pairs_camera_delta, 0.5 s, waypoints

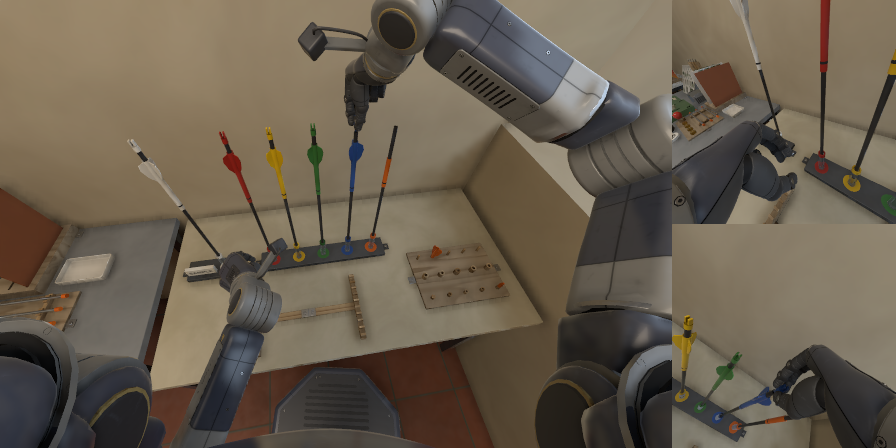R 40 -198 483, -1 55 84, -19 -82 54, 2, tips 15 37 124, 24 53 125, 7 54 125, -10 43 56, -22 42 51. L -200 106 632, 12 16 98, 88 44 -18, 22, tips 16 -28 125, 24 -66 125, 7 -65 126, -10 -40 66, -21 -39 60. Base. Camera 789, 0 -59 -81

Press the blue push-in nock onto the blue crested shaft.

R: position x=+0 y=+2 z=+4 rotation rx=+0.2 ry=+0.4 rz=+0.1 grip=-2 thumb thumb_x=+0 thumb_y=+9 thumb_z=-2 index index_x=-1 index_y=-5 index_z=-2 middle middle_x=+0 middle_y=-4 middle_z=-2 ring ring_x=+0 ring_y=+0 ring_z=+0 little little_x=+1 little_y=-1 little_z=+1 | L: position x=+0 y=+0 z=+0 grip=+1 thumb thumb_x=+0 thumb_y=+0 thumb_z=+0 index index_x=+0 index_y=-1 index_z=+0 middle middle_x=-1 middle_y=-1 middle_z=+0 ring ring_x=+0 ring_y=+0 ring_z=+0 little little_x=+1 little_y=+0 little_z=-1 | base forward=+0 left=+0 turn_left=+0.0
